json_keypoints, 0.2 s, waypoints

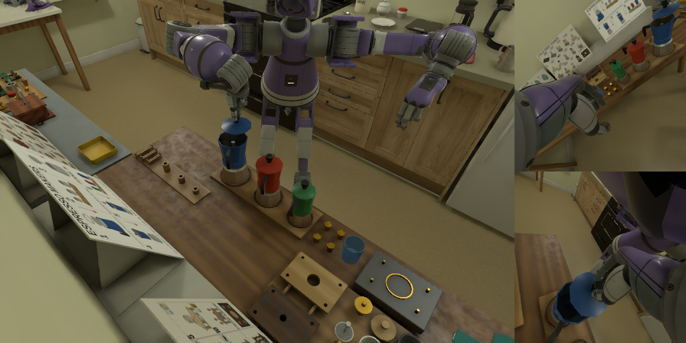R 433 -175 274, 0 -1 -100, -100 -7 0, 16, tips 15 30 124, 23 60 125, 5 61 125, -10 43 55. L 459 340 304, 0 0 -100, -77 64 0, 34, tips 15 -22 124, 24 -71 125, 6 -72 126, -10 -40 66. Base. Camera 1257 -23 832, -71 -7 -70, -10 100 0
{"right": {"points": [433.2, -174.3, 394.1, 450.7, -173.9, 274.1, 414.9, -176.4, 274.2], "thumb": [15.4, 29.7, 124.1], "index": [23.4, 60.1, 125.4], "middle": [5.3, 61.1, 124.6], "ring": [-10.0, 43.3, 55.4]}, "left": {"points": [459.5, 339.8, 424.1, 438.4, 357.6, 304.2, 480.1, 322.6, 304.0], "thumb": [15.1, -22.1, 124.3], "index": [23.9, -71.2, 125.1], "middle": [6.1, -71.9, 125.8], "ring": [-9.9, -40.0, 65.6]}, "base": [0.0, 0.0, 0.000]}

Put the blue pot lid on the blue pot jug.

{"right": {"points": [449.2, -183.2, 379.1, 459.3, -183.0, 259.1, 438.0, -184.2, 259.2], "thumb": [17.0, 48.7, 118.1], "index": [21.5, 49.9, 121.3], "middle": [5.2, 52.3, 120.9], "ring": [-10.0, 42.4, 56.2]}, "left": {"points": [459.9, 340.4, 424.3, 438.7, 358.3, 304.4, 480.6, 323.2, 304.2], "thumb": [15.4, -21.3, 124.3], "index": [23.9, -70.7, 125.1], "ring": [-9.9, -39.7, 64.8]}, "base": [0.3, -0.2, 0.000]}
